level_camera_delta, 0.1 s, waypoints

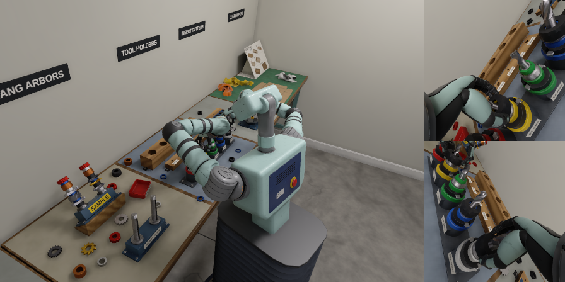R 141 860 1524, -1 100 1, -100 -1 -3, 42, tips 13 11 104, 20 66 105, 5 66 106. L 6 865 1264, -5 100 -4, 79 1 -62, 41, tips 13 -12 104, 20 -64 105, 6 -67 105. Base. Camera 1002, 3 55 84, 100 -6 0

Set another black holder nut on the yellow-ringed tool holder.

R500507500499501499486t502522496i499490498m500489497 L500500500500500500485t503479496i499508499m499512497 B500499500
